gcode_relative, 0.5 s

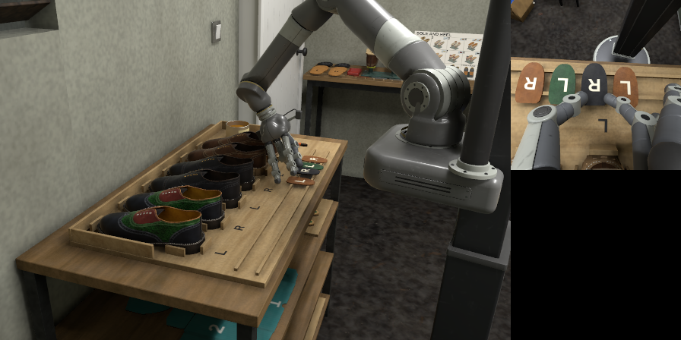R 481 -179 54, -53 -11 -84, -20 98 0, 28, tips 0 -26 176, 30 118 163, 0 25 178, -30 114 166. Base. Camera -135 1151 641, 46 -80 -39, -86 -50 2

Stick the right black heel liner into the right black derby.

G91 G1 X27.7 Y38.9 Z77.9 A1.8 B-9.9 C-0.1 S13.0
M100 (index) 0.0 -3.5 1.8
M100 (middle) 0.0 -1.2 -1.1
M100 (ring) 0.0 -0.3 0.9
